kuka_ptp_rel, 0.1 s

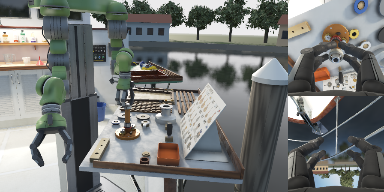R joints 33 -6 39 79 156 89 61, 554 -494 151, 54 -31 -79, 50 87 0, 54, tips 18 -35 146, 18 35 147, -18 35 147, -18 -35 147. L joints -35 -38 82 71 115 154 76, 353 7 167, 0 0 -100, -28 96 0, 1, tips 18 11 141, 18 -6 140, -18 -24 146, -18 25 146. Torso joints 846. Base. Camera 1178 -772 549, -64 72 -28, 74 67 2

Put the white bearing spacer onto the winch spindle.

R: GRIP(54.3)
L: PTP_REL {A1 0.03, A2 0.97, A3 -2.62, A4 0.84, A5 1.60, A6 -1.92, A7 1.57}
L: GRIP(1.6)
